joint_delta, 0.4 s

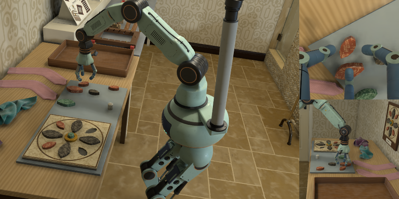R joints 38 44 81 7 49 -148, 444 -369 72, 0 0 -100, -27 96 0, 53, tips 0 -35 146, 30 17 146, -29 17 146. Torso joints 271. Base. Camera 503 1180 921, -24 -81 -53, -97 21 12

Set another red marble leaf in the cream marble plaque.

R497530501503470504501t500500500i500500500m500500500 B500500500
